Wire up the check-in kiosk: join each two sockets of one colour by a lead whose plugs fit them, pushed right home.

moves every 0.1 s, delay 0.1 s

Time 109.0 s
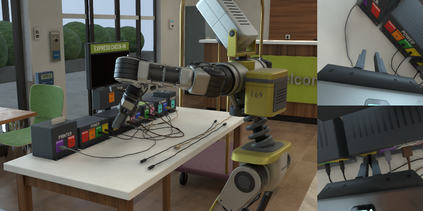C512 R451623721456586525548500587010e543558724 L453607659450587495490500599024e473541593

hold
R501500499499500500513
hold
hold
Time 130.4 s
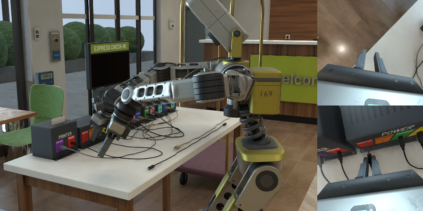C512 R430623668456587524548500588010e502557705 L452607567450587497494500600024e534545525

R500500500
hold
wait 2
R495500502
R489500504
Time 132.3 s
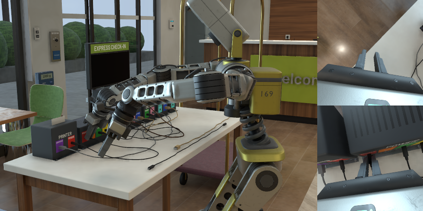C512 R423623670457587525549499587011e502560700 L452607567450586497494500600024e534545525

hold
hold
R495501503500500502500
R501500500499500501500
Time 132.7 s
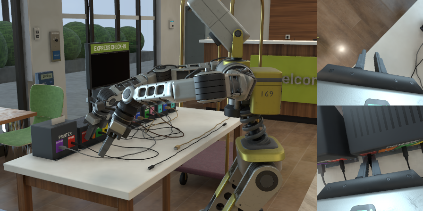C512 R423623670456586525548499588011e502559701 L452607567450586497494500600024e534545525

R502500499
R502500499500500500500
hold
hold
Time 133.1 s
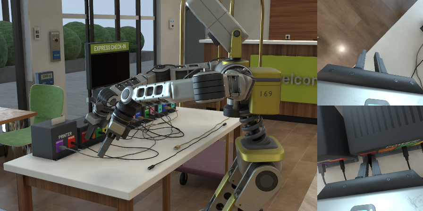C512 R423623670456586524548500588011e501559702 L452608567450587497494500600024e534545525

R501500499500500499513
hold
hold
hold
R501499500
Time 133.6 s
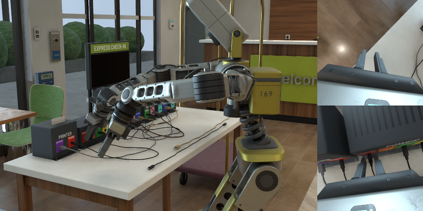C512 R423623670456587524548500588024e502559702 L452607567450587497494500600024e534545525

R504495498
R508490496
R513483492e500484508
R517478489
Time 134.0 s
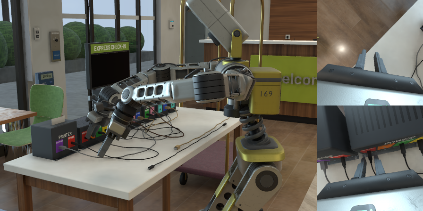C512 R426620669456587524548500588024e502558703 L452607567450587497494500600024e534545525

R522477483
R525478478
R523482478
R518488481
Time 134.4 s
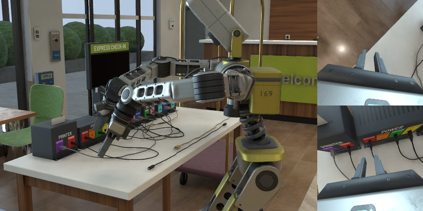C512 R436610661456586524548500588024e502550705 L452607567450587497494500600024e534545525

R510494489
R503498496
hold
hold
B500500499
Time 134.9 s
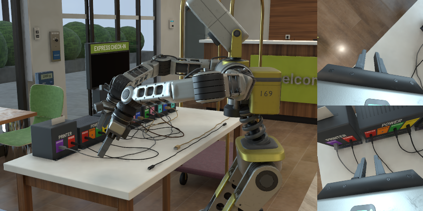C512 R440607657456587524548500588024e502548704 L452607567450587497494500600024e534545525

R500500500 B496500492
B490500479
R501499501 B482501465
R501499502 L500499501 B476501452
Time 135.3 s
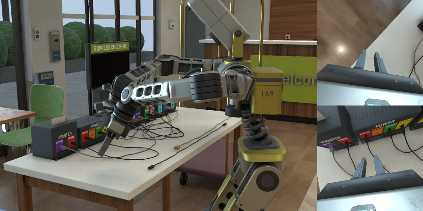C512 R443608663458587526552500585024e505548706 L451608573450587499498500600024e532545526

L500499501 B471501442
B467502435
L501500501 B464502430
R501500500 B464502428
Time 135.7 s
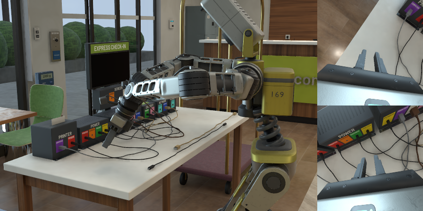C512 R462608687463587534567500574024e529548717 L453607597451587508516500599024e525545535

B466502430
B468502436
B472502444
B477502454
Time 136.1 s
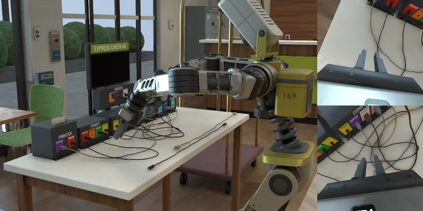C512 R488608709471587540581500559024e561548725 L461607622453587518536500593024e518545547

R499500499 B484501466
L499501499 B491500481
L499500499
R498500499 L499500499
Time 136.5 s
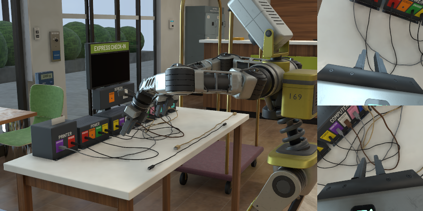C512 R501607716474587543586500552024e578548725 L466607632455587522544500590024e515545554

hold
hold
hold
R507500507500502500500 L503500502500498500497
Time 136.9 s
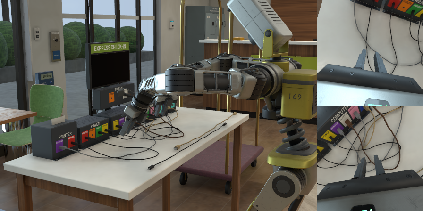C512 R500607715474587543586500552024e577548725 L466607632455587522544500590024e515545554

R514501515500504500500 L507501505500495500500
R524501525500506500500 L513501509500491500500
R532502533500508500500 L517502512500488500500
R535502537500509500500e526495529 L519502513500486500500
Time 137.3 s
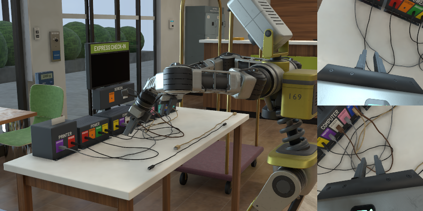C512 R510608725478587545590500544024e584548735 L471608635452586516532500595021e513544558

R536502537500509500500e529495528 L519502514500486500500
R536502537500509500500e530497526 L519502513500487500500
R536503537500510500500e531500524 L519503513500487500500
R536502537500510500500e531499521 L519503513500486500500
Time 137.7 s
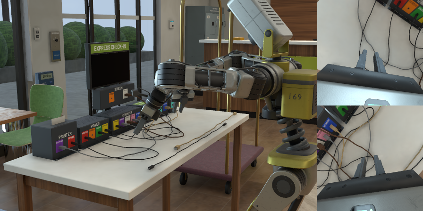C512 R523609740483586548594500533024e594546744 L478609640450586507515500599021e510542566

R536502537500509499500e532499519 L519502513500486500500
R535502537500509499500e532501517 L519502513500487500500
R536503537500509500500e533500515 L519502513500487500500
R536503537500510500500 L519502513500486499500
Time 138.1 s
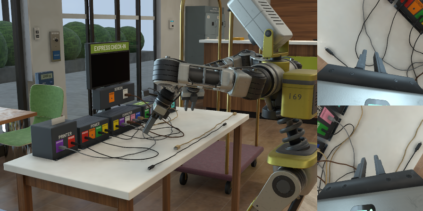C512 R541610759491586549598500517024e613546755 L487610647450586495492500600021e505541581

R535502537500510500500 L519502514500486499500
R535502537500509500500 L519502513500487500500
R536502536500509499500 L519502513500487500500
R536502536500509499500e530501505 L519502513500486500500
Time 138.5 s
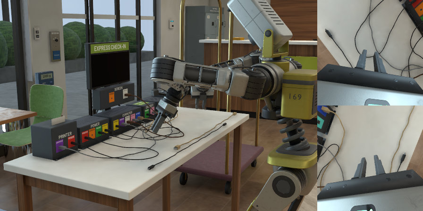C512 R557611775499587550600500503024e627548759 L496611653452586485471501596021e504541595

R536502537500509500500e528498503 L518502513500486500500
R536502538500510500500 L518502513500487500500
R536502537500509500500 L519502513501487500500
R536502537500509500500 L519502514501487500500e505501527
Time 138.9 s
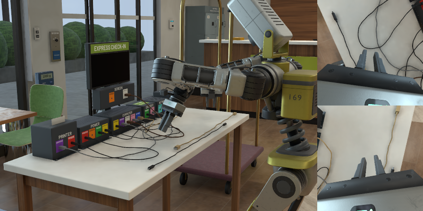C512 R573612792506587549599500489024e640548760 L504612659456587476452500587021e505543607

R536502537500509500500 L519502513500487500500
R535502537501509500500 L519503513500486500500
R535502536501510500500 L519503513500486500500e508501525
R536502536500510500500 L518502513500487500500e510494525
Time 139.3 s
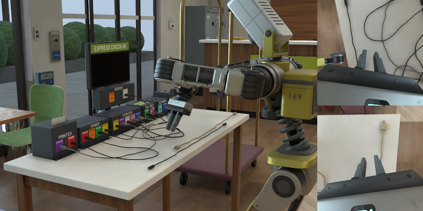C512 R587613806512587549597500476024e647549760 L512613664461587468436500577021e507544616

R536502537500509500500 L518501513500487500500e510497523
R534503536500509500500 L518503512500487500500e509503520
R531506533500509500500 L516507510500487499500e509501518
R524513526501509500500 L509514505500487500500e507502514
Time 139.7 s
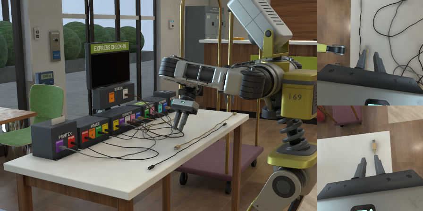C512 R602614822519587546593500462024e652551760 L520614670469586461422500563021e511544626

R515521518501508500500 L502520499500488500500e503506507
R508523512500506499500 L498523495500491500500
R504520507500504499500 L497521494501494500500
R502512503 L498513496
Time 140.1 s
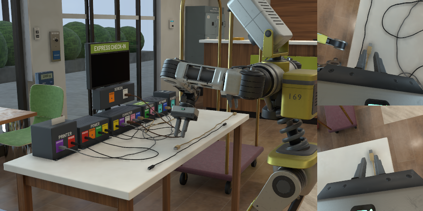C512 R608623830524587544588499453024e648554760 L521622669475586456413500549021e513546630

R500505501 L499505498
hold
hold
R500500500
hold
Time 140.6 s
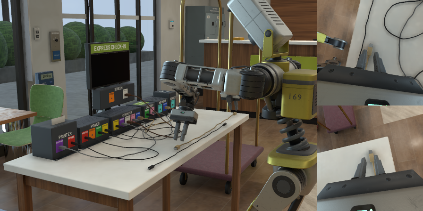C512 R609625831524586544588500452024e646555760 L520625668476587456412500548021e513548630

hold
R502505500500499501500 L499505498500501500500
R504511500 L498510496500502500500
R503515500500499500500 L498514496
R501515501 L499515498
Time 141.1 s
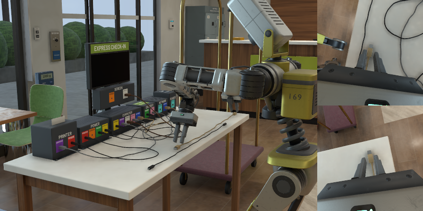C512 R610629831523587544588500453024e646556760 L520629667475587457413500550021e512550629

R500512500 L500513499
R500507500 L500508500
L500504500
hold
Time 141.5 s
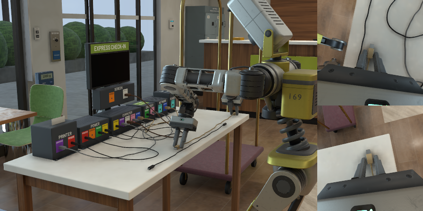C512 R610632831523587544588500453024e645558760 L519632667475587457413500549021e512552630

R500501500500500500476 L500501500500500500479
hold
hold
hold
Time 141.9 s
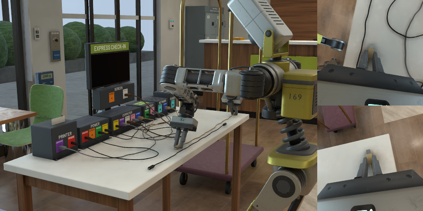C512 R610632831524586544588500453014e645558760 L520632667475587457413500550014e512552630

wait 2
R499495500 L500495501
R498488499 L500487502
R499476498 L501476502
R499467497e509486500 L502468502
R498460497e509483499 L502460503e500488499
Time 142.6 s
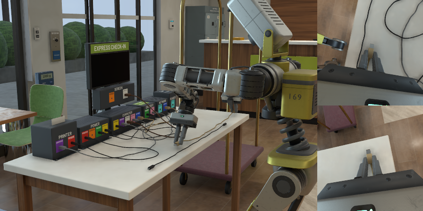C512 R609627830523587544588500453014e647556760 L520627667475587457413500549014e512549629

R499458497 L502458503e501478496
R499467498 L501466502e503475498
R499478499 L501477502e504480500
R500490500 L500490501e503489501
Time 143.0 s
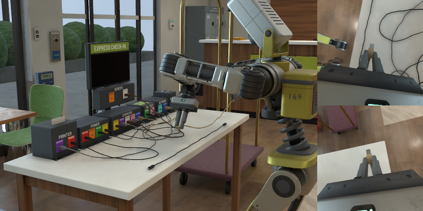C512 R609609829523587544588500453014e651549760 L521609669475587457413500550014e513538627

R500497500
hold
hold
hold
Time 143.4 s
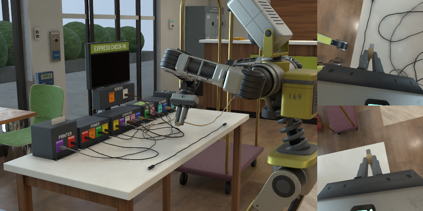C512 R609607829523587544588500453014e651549760 L521607669475587457413500550014e513537628

hold
R499500500
hold
hold
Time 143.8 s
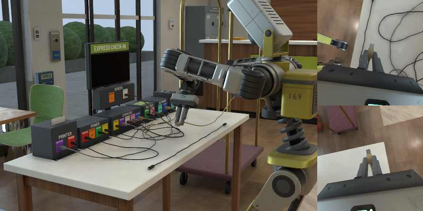C512 R609608829523587544588500453014e651549760 L521607669475587457413500550014e513537628

hold
hold
hold
B503500495
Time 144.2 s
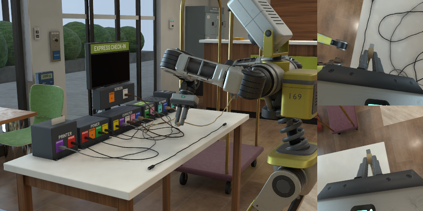C512 R608608829523587544588500453014e651549760 L521607669475587457413500550014e513537628

B507500485
L500500500 B512500472
R501501501 L500500501 B517499461
R502501501 B521499451
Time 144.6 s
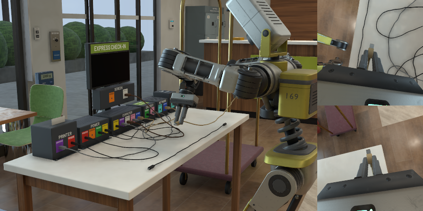C512 R615607831525587543586500449014e654549760 L520607675473587458415500553014e511537634

B525499442
R501500500 L501500500499501500500 B528499435
B530498429
L500500501500500500500 B532497426
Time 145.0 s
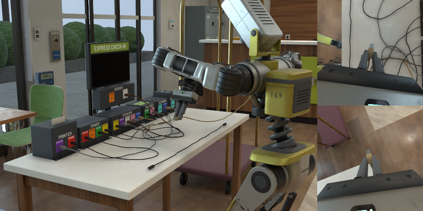C512 R646608835533587537574500433014e672549757 L521607702465586464428500570014e503537668

R501500500 B533497424
B532498425
B531498427
B529498431
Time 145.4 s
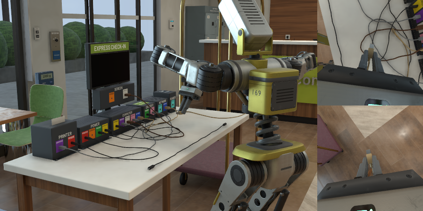C512 R677608834540587530559500419014e685549753 L527607729459586472444500583014e503537695

B527498437
B524499444
R499500500 L500500499 B520499453
B515500464
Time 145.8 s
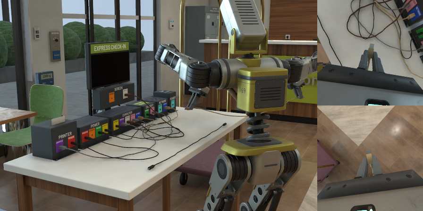C512 R706608827545587521542500409014e698549745 L539607753454586480461500592014e508537724

R499500500 B511500475
R499499500 L499500499 B506500487
R498499501
L499499499
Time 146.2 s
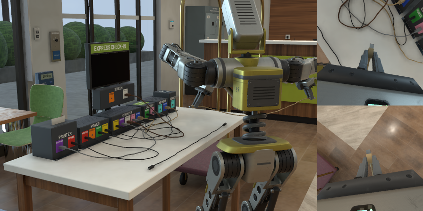C512 R717608822547587517534500406014e702549742 L545608762452586484469500595014e512537736

hold
hold
hold
R500500500
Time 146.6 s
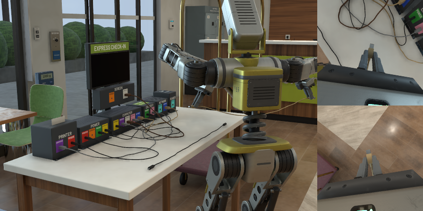C512 R717608822547587517534500406014e702549742 L545607762452586484469500595014e511537736

R499500501 L499500500
R493499503500497500500 L496498504500502500500
R484498506500493500500 L490495508500505500500
R473496511500487500500 L483491513500507500500
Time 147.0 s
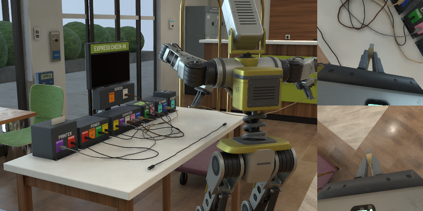C512 R716608823547587518536500407014e702549742 L544607762452586485470500595014e511537736

R465495515500483500500 L478488518500510500500
R461495517500482500500 L476488521500511500500
R460496517500482500500 L476489522500511500500
R460496517500481500500 L477491524500511500500
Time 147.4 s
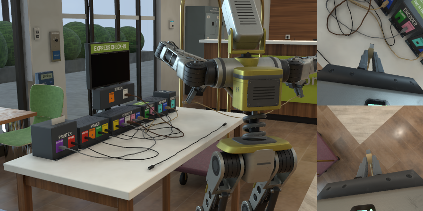C512 R701606829541586528556500417014e700548745 L535602770451587491484500599014e506534733

R459496517500481500500e490495509 L478494526500511500500
R460496515500482501500e489495511 L479497527501511500500
R460495514500482501500e489495510 L481499528501512500500
R459497513500481500500 L483503529500512500500
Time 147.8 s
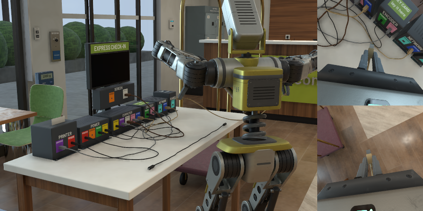C512 R683604836532587539577500437014e695547749 L525600781450587500500500600014e503533731

R458497513500481500500 L485507530500511500500
R458497511500482500500 L488510530500511500500
R459497508500482500500 L491513530501511500500
R460499502500481500500 L494517529501512500500
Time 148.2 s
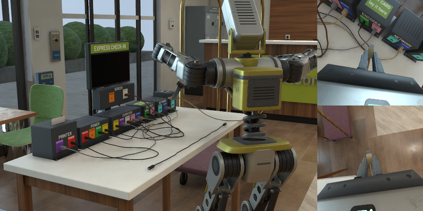C512 R665602841519587546592500461014e690546754 L518602794451587508517501598014e504537733

R464501494500481500500 L496519528500512500500
R478504481500482500500 L498520526500511500500
R493507471500482501500e524502481 L499522524501511500500
R507509466500482501500e533503470 L497523519501511500500
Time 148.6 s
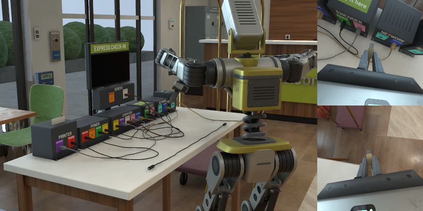C512 R650603838506587550599499489014e690547754 L516610806453587516534501594014e508544736

R516509465499482500500e533506467 L493523514500510500500
R519508468499484500500e528507468 L491521510500507500500
R517507474500487500500 L491517506501504500500
R511504485500492500500 L494511503
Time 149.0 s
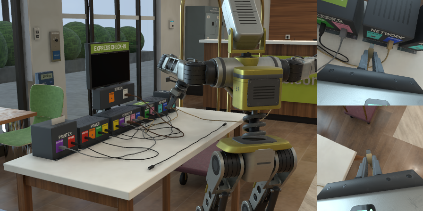C512 R655606823492587549599500516014e704549740 L513620813456587523547500588014e510550737

R504501494 L497504501
R501501499499499500500
hold
hold
